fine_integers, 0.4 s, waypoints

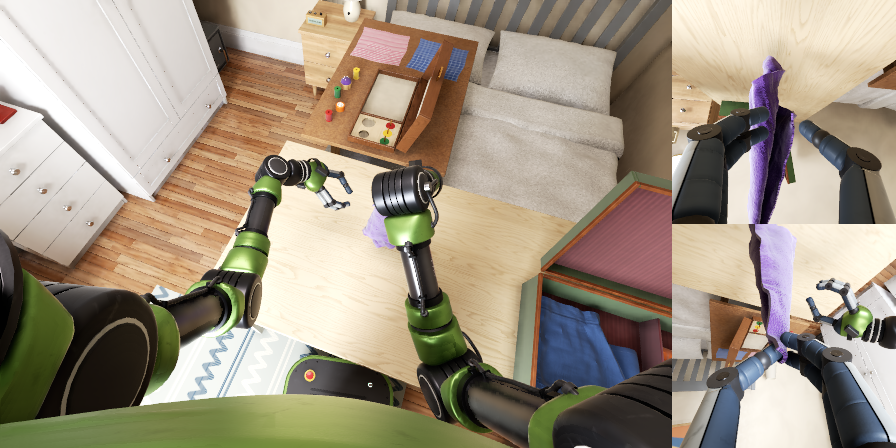R 541 -70 419, 56 22 -80, -33 94 3, 0, tips 0 -9 146, 12 5 147, -12 6 147. L 608 54 230, -11 -77 -62, 99 -16 3, 31, tips 0 25 145, 12 -24 146, -12 -23 146. Base. Head 8 62. Camera 98 10 1029, 46 7 -88, 14 -99 0
54134,-6978,41892,-4046,24759,1819,0,0,-915,14568,1152,472,14740,-1151,567,14702,60822,5395,22988,18379,15481,-8603,3111,0,2469,14524,1152,-2373,14641,-1151,-2331,14623,0,0,0,1413,10830

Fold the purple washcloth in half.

55200,-7211,40872,-1179,24587,1358,0,0,2183,12599,1152,-2052,13298,-1152,-1851,13321,61401,4079,21692,17225,15898,-8589,3158,0,2519,14491,1151,-2408,14649,-1151,-2337,14648,0,-4,1,1411,10829
